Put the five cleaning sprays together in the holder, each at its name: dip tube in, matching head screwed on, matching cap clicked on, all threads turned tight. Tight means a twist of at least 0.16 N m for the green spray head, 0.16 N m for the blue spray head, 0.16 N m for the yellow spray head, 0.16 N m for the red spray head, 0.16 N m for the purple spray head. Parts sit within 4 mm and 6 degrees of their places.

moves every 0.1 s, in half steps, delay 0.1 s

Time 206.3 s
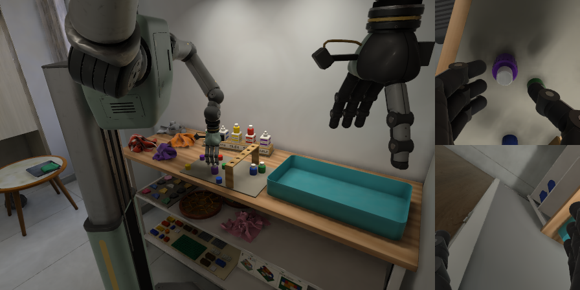C524 R561543345499600501498499600126t500425645i523574647m500574647r477574647e488456327 L493648533500600499524501597045t500532645i523469647m500469647r477469647e462526582

L497514497499500498500
L496532495
L495548497
L497556499
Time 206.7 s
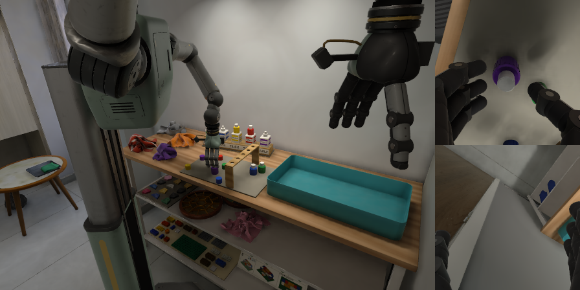C524 R561543344499600501498499600126t500425645i523574647m500574647r477574647e488456327 L492653533501600499524501597045t500532645i523469647m500469647r477469647e464527581

L498546501
L497530499
L497514499
hold
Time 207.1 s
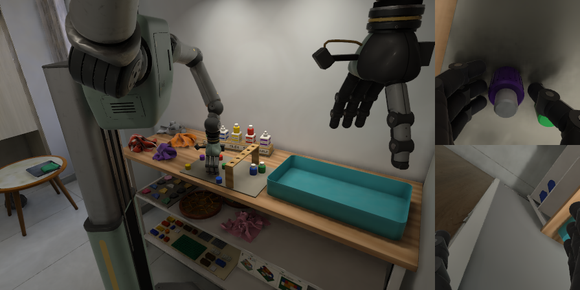C524 R561543345499600501498499600126t500425645i523574647m500574647r477574647e488456327 L492662533500600499524501597045t500532645i523469647m500469647r477469647e469533579

hold
Lt500497500i500503500m500502500r500502500
Lt500494500i500506500m500505500r500505500
Li500506500m500505500
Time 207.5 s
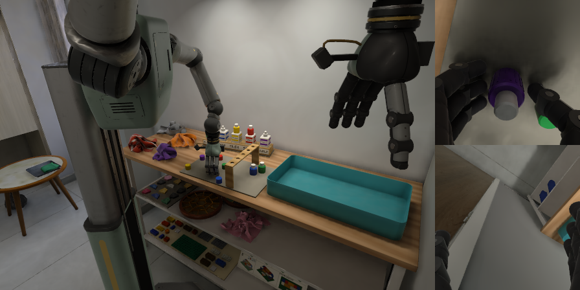C524 R561543344499600501498499600126t500425645i523574647m500574647r477574647e488456327 L492662533501600499524501597042t500530645i523471647m500471647r477471647e469533579

Lt500494500i500507500m500505500r500505500
Lt500494500i500506500m500505500r500505500
Lt500498500i500502500m500502500r500502500
Lt500493498i500504499m500503499r500503499
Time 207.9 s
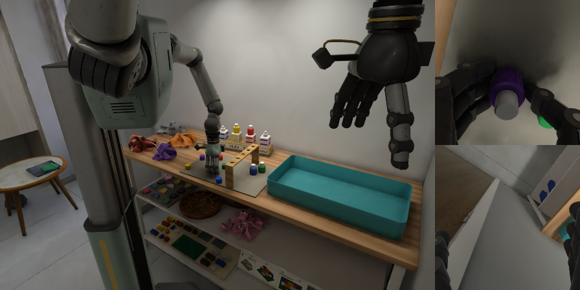C524 R561543345499600501498499600126t500425645i523574647m500574647r477574647e488456327 L492662533501600499524501597033t500525646i523477647m500475647r477476647e469533579

Lt500488496i500506498m500507498r500505498
Lt500484494i500508497m500509497r500507498
Lm500511497
Li500505499m500514497r500505499
